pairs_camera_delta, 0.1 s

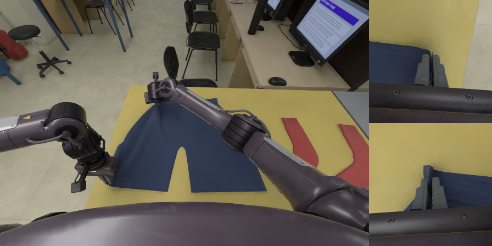R -143 -123 770, -16 -1 99, 98 -15 16, 5. L -275 206 523, -3 73 68, -100 -5 0, 4. Base. Head 0 55. Camera 740, 0 -57 -82

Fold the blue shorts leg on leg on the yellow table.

R: position x=+6 y=-5 z=-7 rotation rx=-0.6 ry=-0.9 rz=+1.2 grip=-1 | L: position x=+9 y=-12 z=-16 rotation rx=-2.1 ry=-0.4 rz=+0.3 grip=-4 | base forward=+0 left=+0 turn_left=+0.0
